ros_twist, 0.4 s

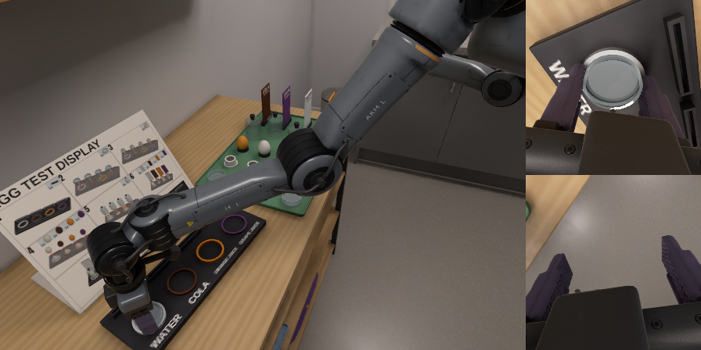R 523 -148 92, 0 0 -100, 0 -100 0, 94. L 136 791 41, 0 0 -100, 100 -1 0, 57. Base. Camera -299 709 680, 71 -32 -63, -44 -89 -4

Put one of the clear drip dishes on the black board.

right_twist: {linear: {x: 0.000, y: 0.000, z: 0.000}, angular: {x: 0.00, y: 0.00, z: 0.00}}
right_gripper: {position: 0.094}
left_twist: {linear: {x: 0.001, y: -0.002, z: -0.001}, angular: {x: 0.00, y: 0.00, z: 0.00}}
left_gripper: {position: 0.072}
cmd_vel: {linear: {x: 0.000, y: 0.000}, angular: {z: 0.000}}
